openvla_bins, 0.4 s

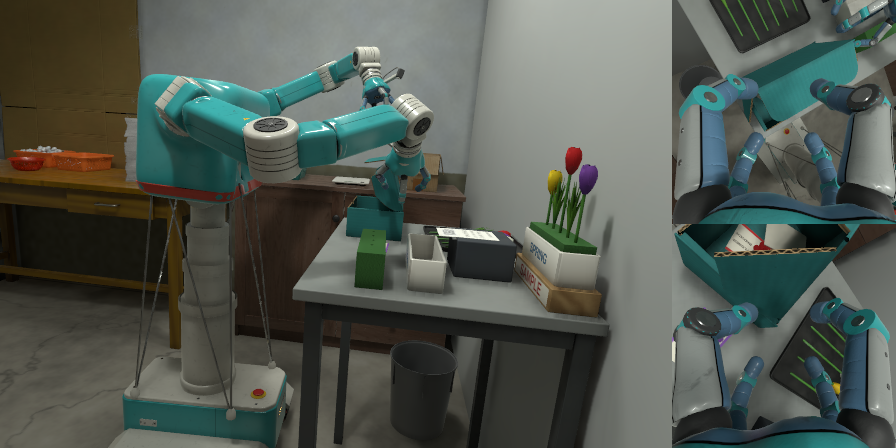R 157 -90 1027, 4 57 82, 99 7 -10, 62, tips 0 -38 123, 38 0 123, 0 38 123, -38 0 123. L 135 -300 1238, 21 93 -30, 18 -34 -92, 62, tips 0 38 123, 38 0 123, 0 -38 123, -38 0 123. Base. Camera 1043, 6 -98 -21

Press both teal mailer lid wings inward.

128 128 128 128 128 128 126 128 128 128 128 128 128 128 128 128 128 128 128 184 160 175 107 167 154 126 128 128 128 128 128 128 128 128 128 128 128 128 128 128 128
